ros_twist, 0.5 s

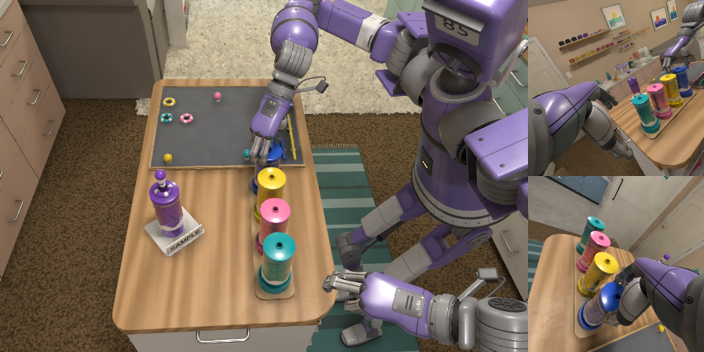R 425 -94 153, 1 0 -100, 71 70 1, 56, tips 15 12 124, 24 82 125, 6 83 125, -10 43 56. L 380 322 224, 21 -36 -91, -80 47 -38, 85, tips 15 4 124, 24 -97 125, 7 -97 125, -10 -40 66. Base. Camera 622 542 849, -18 -62 -76, -97 23 5

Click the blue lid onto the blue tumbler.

right_twist: {linear: {x: 0.000, y: 0.000, z: 0.004}, angular: {x: 0.00, y: 0.00, z: 0.00}}
right_gripper: {position: 0.041}
right_thumb: {thumb_x: 0.000, thumb_y: 0.000, thumb_z: 0.000}
right_index: {index_x: 0.000, index_y: 0.000, index_z: 0.000}
right_middle: {middle_x: 0.000, middle_y: 0.000, middle_z: 0.000}
right_ring: {ring_x: 0.000, ring_y: 0.000, ring_z: 0.000}
left_twist: {linear: {x: 0.000, y: 0.000, z: 0.000}, angular: {x: 0.00, y: 0.00, z: 0.00}}
left_gripper: {position: 0.085}
left_thumb: {thumb_x: 0.000, thumb_y: 0.000, thumb_z: 0.000}
left_index: {index_x: 0.000, index_y: 0.000, index_z: 0.000}
left_middle: {middle_x: 0.000, middle_y: 0.000, middle_z: 0.000}
left_ring: {ring_x: 0.000, ring_y: 0.000, ring_z: 0.000}
cmd_vel: {linear: {x: 0.000, y: 0.000}, angular: {z: 0.000}}
